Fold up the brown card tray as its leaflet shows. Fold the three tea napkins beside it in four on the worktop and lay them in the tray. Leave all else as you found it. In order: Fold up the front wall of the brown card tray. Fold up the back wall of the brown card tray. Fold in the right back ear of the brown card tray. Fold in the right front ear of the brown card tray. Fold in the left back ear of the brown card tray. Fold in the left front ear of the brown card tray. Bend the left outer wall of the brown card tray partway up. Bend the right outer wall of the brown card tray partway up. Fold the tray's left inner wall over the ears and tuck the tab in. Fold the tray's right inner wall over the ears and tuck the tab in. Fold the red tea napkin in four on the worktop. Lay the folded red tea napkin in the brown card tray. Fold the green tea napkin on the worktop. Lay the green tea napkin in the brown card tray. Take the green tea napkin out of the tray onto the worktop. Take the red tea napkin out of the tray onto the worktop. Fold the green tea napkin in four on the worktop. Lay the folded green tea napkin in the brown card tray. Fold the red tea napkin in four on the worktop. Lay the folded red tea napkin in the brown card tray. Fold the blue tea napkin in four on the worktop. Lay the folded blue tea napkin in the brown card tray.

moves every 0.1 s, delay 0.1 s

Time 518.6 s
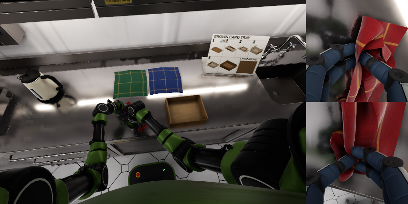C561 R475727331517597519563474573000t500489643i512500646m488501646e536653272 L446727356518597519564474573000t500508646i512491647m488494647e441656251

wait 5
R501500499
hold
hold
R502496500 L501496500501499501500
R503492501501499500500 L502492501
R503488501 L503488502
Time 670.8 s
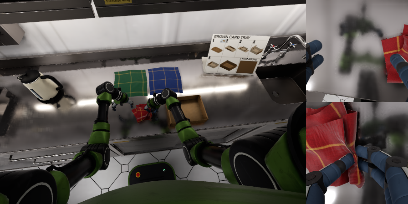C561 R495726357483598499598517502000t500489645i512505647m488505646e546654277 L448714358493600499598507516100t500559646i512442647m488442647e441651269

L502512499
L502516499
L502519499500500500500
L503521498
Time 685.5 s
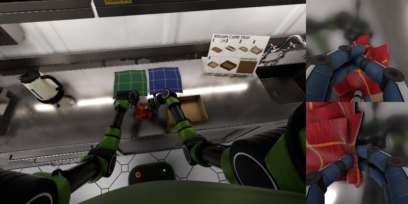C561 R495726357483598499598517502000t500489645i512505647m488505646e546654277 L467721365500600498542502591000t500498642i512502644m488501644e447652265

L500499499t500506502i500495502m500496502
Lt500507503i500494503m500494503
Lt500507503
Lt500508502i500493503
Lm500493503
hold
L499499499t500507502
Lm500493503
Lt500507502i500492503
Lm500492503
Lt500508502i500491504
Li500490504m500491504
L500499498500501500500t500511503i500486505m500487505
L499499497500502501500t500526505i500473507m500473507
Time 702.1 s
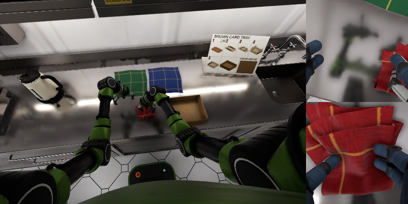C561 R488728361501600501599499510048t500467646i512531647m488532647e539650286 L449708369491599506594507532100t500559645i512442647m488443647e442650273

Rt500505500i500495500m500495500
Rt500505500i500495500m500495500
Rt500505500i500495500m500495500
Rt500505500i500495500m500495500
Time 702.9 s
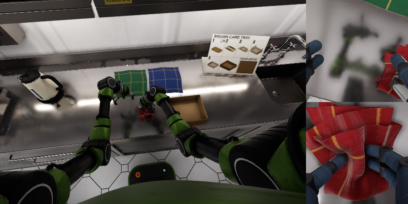C561 R488728361501600501599499510027t500476645i512520647m488522647e539650286 L449708369491599506594507532100t500559645i512442647m488443647e442650273

Rt500505500i500494500m500495500
Rt500505500i500494500m500495500
Rt500505500i500494500m500495500
Rt500505500i500494500m500495500
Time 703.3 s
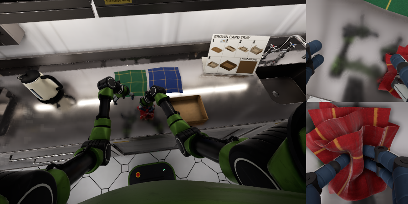C561 R488728361501600501599499510017t500482646i512514647m488517647e539650286 L449708369491599506594507532100t500559645i512442647m488443647e442650273

Rt500505500i500494500m500494500
R501501498t500501500i500494500m500494500
Ri500493499m500493499
R501502498i500493499m500493499
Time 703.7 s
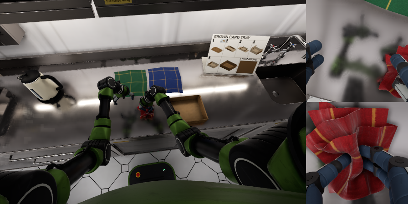C561 R488728361501600501599499510011t500483646i512509648m488513648e539650286 L449708369491599506594507532100t500559645i512442647m488443647e442650273

Ri500493499m500493499
R500502498i500493499m500493499
Ri500497499m500493499
Rm500493499
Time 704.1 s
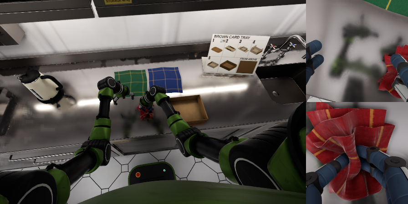C561 R488728361501600501599499510008t500481646i512505648m488508647e539650286 L449708369491599506594507532100t500559645i512442647m488443647e442650273

Rm500493499
Rt500510496i500491496m500492496
Rt500522491i500483492m500485492
Rt500531484i500476487m500478487
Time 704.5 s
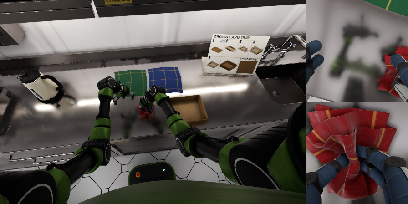C561 R488728361501600501599499510005t500482646i512504647m488504647e539650286 L449708369491599506594507532100t500559645i512442647m488443647e442650273

Rt500530483i500476486m500479487
R501501498
Rt500528484
R501502498
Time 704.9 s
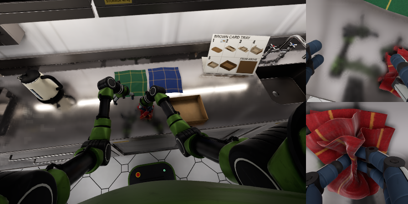C561 R488728361501600501599499510001t500485645i512503646m488503646e539650286 L449708369491599506594507532100t500559645i512442647m488443647e442650273

Rm500479488
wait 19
R501497498
R501491498
R502485498499500500500
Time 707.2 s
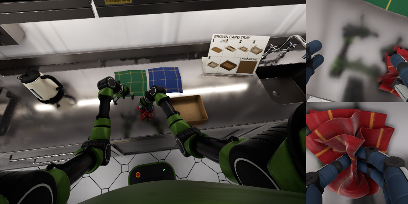C561 R488728361501600501599499510001t500485645i512503646m488503646e539650285 L449708369491599506594507532100t500559645i512442647m488443647e442650273

R502480498
R503476498
R503473498
R505471498
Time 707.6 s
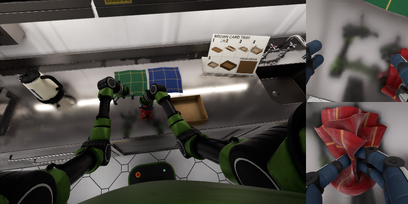C561 R489722360501600500599499510001t500485645i512502646m488503646e540651284 L449708369491599506594507532100t500559645i512442647m488443647e442650273

R507469498
R510469497501500501500
R513469497
R515471496501501500500
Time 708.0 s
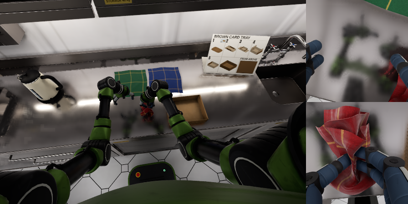C561 R491712360500600500599500510001t500485645i512502646m488503646e541652282 L449708369491599506594507532100t500559645i512442647m488443647e442650273

R516472497501502500500
R516475497501502500500
R516478497502502500500
R515481497
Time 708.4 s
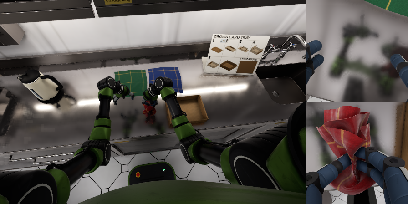C561 R496704360500600502600500509001t500485645i512502646m488503646e543653279 L449708369491599506594507532100t500559645i512442647m488443647e442650273

R514484497
R510489497501501500500
R506494498
hold
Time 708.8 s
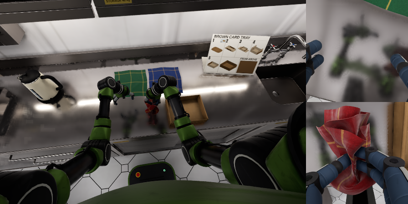C561 R499700359500600503600500507001t500485645i512502646m488503646e545653277 L449708369491599506594507532100t500559645i512442647m488443647e442650273

hold
hold
L501500498501500497500
L502500498501499493500
L502500497502498490500
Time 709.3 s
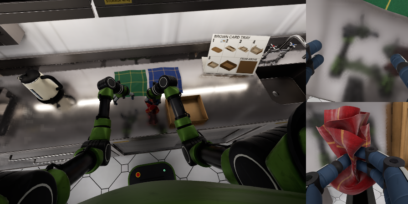C561 R500699359500600503600500507001t500485645i512502646m488503646e545654277 L449708369492599506594506532100t500559645i512442647m488443647e442650273

L503500497503498488500
L504501496504498486500
L504501496504498484500
L504502495505497483500
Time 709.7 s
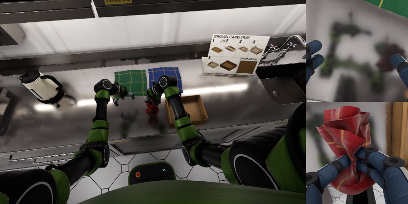C561 R500699359500600503600500507001t500485645i512502646m488503646e545654277 L450708368505599510594492534100t500559645i512442647m488443647e440650271

L505502495505497481500
L505503494506497480500
L506503494506498479500
L506504494507498478500
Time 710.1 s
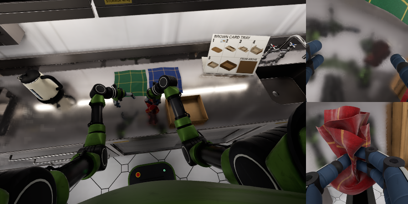C561 R500699359500600503600500507001t500485645i512502646m488503646e545654277 L452709367524596515589472536100t500559645i512442647m488443647e439651268

L506503494507497478500
L506503495508497478500
L506503495507497479500
L506503495507498481500
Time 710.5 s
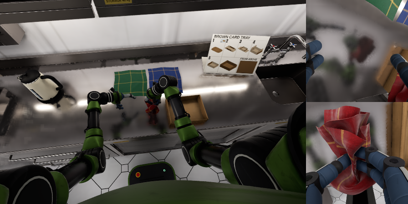C561 R500699359500600503600500507001t500485645i512502646m488503646e545654277 L455710366545586523579449535100t500559645i512442647m488443647e437652265

L505503495507498482500
L505502495506498484500
L504502496506499486500
L505502496505499487500
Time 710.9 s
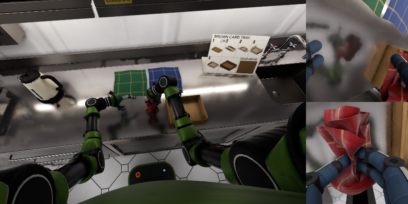C561 R500699359500600503600500507001t500485645i512502646m488503646e545654277 L457711365560574530567433532100t500559645i512442647m488443647e436652264

L504501497505499489500
L503501497503499492500
hold
hold
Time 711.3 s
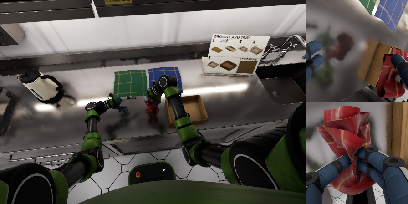C561 R500699359500600503600500507001t500485645i512502646m488503646e545654277 L458711364568565534558424530100t500559645i512442647m488443647e435652265

hold
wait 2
R507497498501500500500
R515495497502500500500
R521493496503500500500
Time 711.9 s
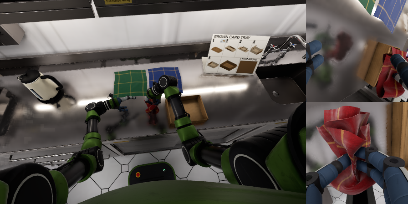C561 R500699359500600503600500507001t500485645i512502646m488503646e545654277 L458711364568565534557424530100t500559645i512442647m488443647e435652265

R524493496503501500500
R526493495503501500500
R527493496503501500500
R528494496
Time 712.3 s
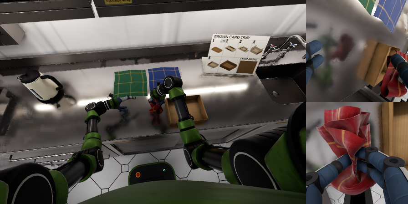C561 R506698358500600506600500507001t500485645i512502646m488503646e548655273 L458711364568565534558424530100t500559645i512442647m488443647e435652265

R530495497503501500500
R531495497
R533496497503500500500
R535496497
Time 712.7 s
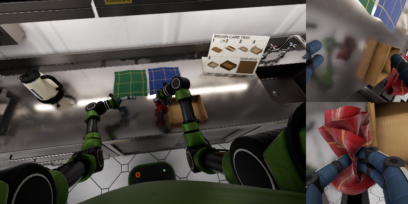C561 R516696358500600509600500506001t500485645i512502646m488503646e550655270 L458711364568565534558424530100t500559645i512442647m488443647e435652265

R537497497502500500500
R540499498502500500500
R543501499
R547503500
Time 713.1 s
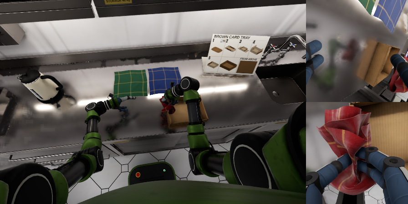C561 R527695357499599512600500506001t500485645i512502646m488503646e552656267 L458711364568565534558424530100t500559645i512442647m488443647e434652265

R550504500501500500500
R553506501
R553508501
R550510501501500499500
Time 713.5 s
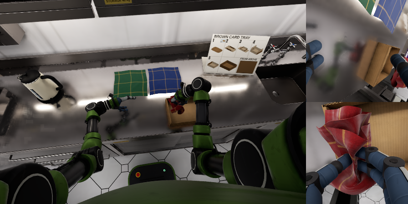C561 R542696358499599513600500506001t500485645i512502646m488503646e553656267 L458711364568565534558424530100t500559645i512442647m488443647e434652265

R546511501
R541515501500500499500
R536517502
R532522502498499500500
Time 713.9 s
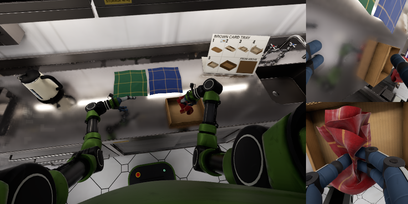C561 R557700359499599514600500506001t500485645i512502646m488503646e555655268 L458711364568565534558424530100t500559645i512442647m488443647e434652265

R528525502497498500500
R522527502496497500500
R515526501496497499500
R506523500497498499500
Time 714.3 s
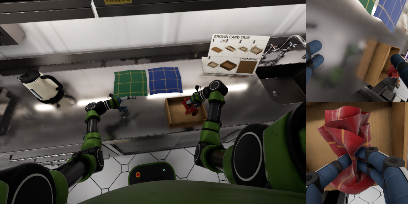C561 R566707360499599511600500507001t500485645i512502646m488503646e558655273 L458711364568565534558424530100t500559645i512442647m488443647e434652265

R498519499497499499500
R491516498497499499500
R486514497
R483513496498499500500
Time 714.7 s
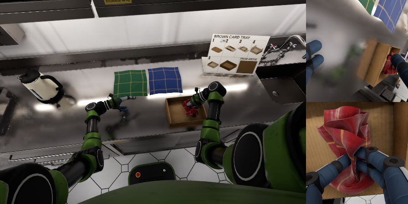C561 R568717361499600507600500508001t500485645i512502646m488503646e558657276 L459714367568565534558424529100t500559645i512442647m488443647e434655268

R483512496498499500500
R485511497
R488510498498500500500
R492510498
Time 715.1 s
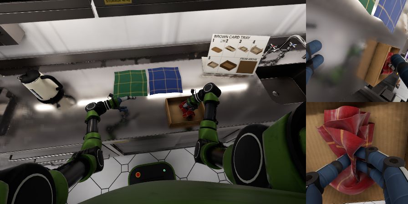C561 R562718359500600505599500510001t500485645i512502646m488503646e558654275 L458711364568565534558424530100t500559645i512442647m488443647e434652265

R496509498499499500500
R499508499499499500500
R501507499
R502507499
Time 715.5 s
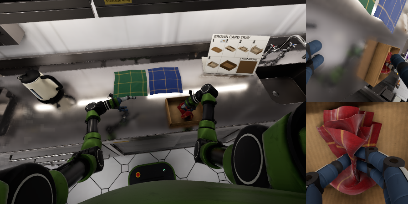C561 R560721359500600503599500511001t500485645i512502646m488503646e557654275 L458711364568565534558424530100t500559645i512442647m488443647e434652265

R502507499
R503506499499499500500
R503506500
R504505500
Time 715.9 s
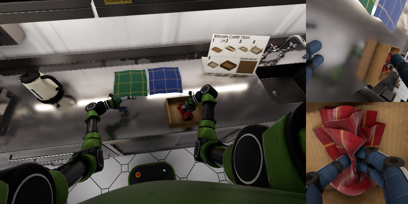C561 R561724359500600502599500511001t500485645i512502646m488503646e558654276 L458711364568565534558424530100t500559645i512442647m488443647e434652265

R505505500
hold
hold
hold
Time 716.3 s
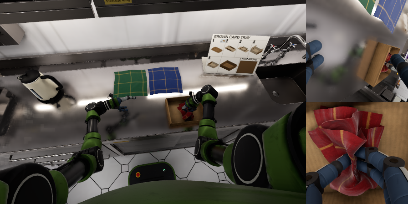C561 R562725359500600502599500512001t500485645i512502646m488503646e558653278 L458711364568565534558424530100t500559645i512442647m488443647e434652265

hold
R500501499
R500502499499500499500
R500503499498500499500
hold
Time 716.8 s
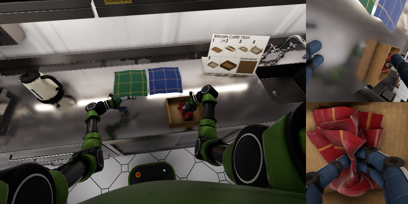C561 R562726359500600501599500512001t500485645i512502646m488503646e558653278 L458711364568565534558424530100t500559645i512442647m488443647e434652265

R500500499
hold
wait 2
Rt500527485i500478487m500480488
Rt500517491i500490493m500492494
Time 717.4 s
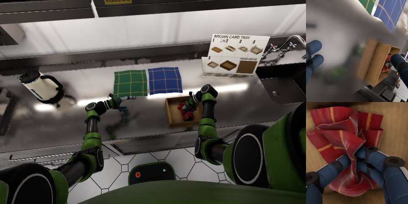C561 R562726359501600500599499512001t500485645i512502646m488503646e559653279 L458711364568565534558424530100t500559645i512442647m488443647e434652265

Rt500495499i500515500m500515500
Rt500479501i500529501m500526501
Rt500474502i500529501m500533501
Ri500524500m500523501
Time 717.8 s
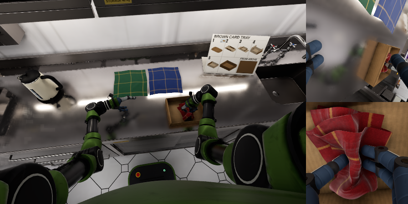C561 R562726359501600500599499512030t500474645i512520647m488521646e559653279 L458711364568565534558424530100t500559645i512442647m488443647e434652265

Rt500492500i500512499m500511500
Rt500499500i500505500
hold
R499500499
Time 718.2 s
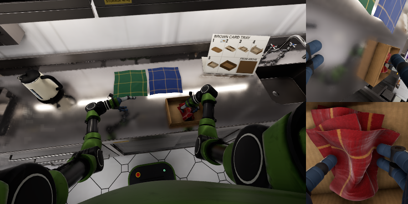C561 R562726359501600500599499512058t500462645i512537646m488537647e559653279 L458711364568565534558424530100t500559645i512442647m488443647e434652265

hold
hold
R500500499
hold
R500501499
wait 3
Ri500501500
hold
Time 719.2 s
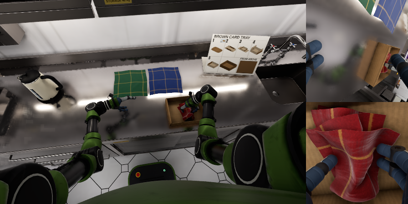C561 R562727359501600500599499512058t500462645i512536647m488537647e559653279 L458711364568565534558424530100t500559645i512442647m488443647e434652265

hold
R500500499
hold
hold
R501500499
Ri500502500
hold
R500500499
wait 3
R500501499
R500502499
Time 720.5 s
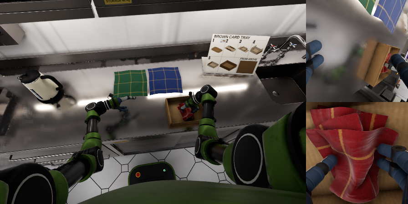C561 R562727359501600500599499512058t500462645i512537646m488537647e559653279 L458711364568565534558424530100t500559645i512442647m488443647e434652265

R500503499
Ri500499500
R500501499
hold
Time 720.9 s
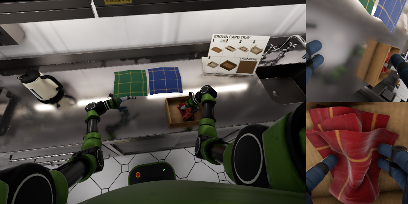C561 R562728359501600500599499512058t500462645i512538646m488537647e559653279 L458711364568565534558424530100t500559645i512442647m488443647e434652265

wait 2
Rt500493500i500506500m500507500
R499501499t500483500i500516500m500517500
R498501499t500472499i500527499m500528499
R498501498t500474498i500527499m500526498
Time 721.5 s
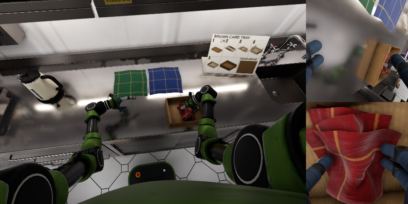C561 R562728359501600500599499512078t500451646i512546647m488547647e559653280 L458711364568565534558424530100t500559645i512442647m488443647e434652265

R498501498t500488499i500521498m500519497
R498500498t500501500i500510498m500503499
Rt500513502i500490501m500489502
R498500499t500525503i500476503m500478504
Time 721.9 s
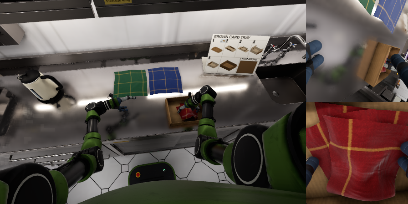C561 R562728359501600500599499512116t500435645i512569645m488567645e558653279 L458711364568565534558424530100t500559645i512442647m488443647e434652265

R498501499t500535500i500468502m500471502
R497502498i500475500
Rt500515497i500482498m500483498
R497502498t500510496i500483497m500483497
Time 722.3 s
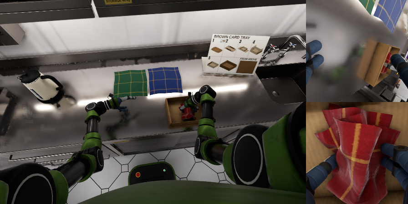C561 R561728360501600500599499512054t500469646i512539647m488542648e558653279 L458711364568565534558424530100t500559645i512442647m488443647e434652265

R497501498t500505498i500488498m500486498
R497501498t500502500i500493500m500491500
R497500498i500497501
R498501498
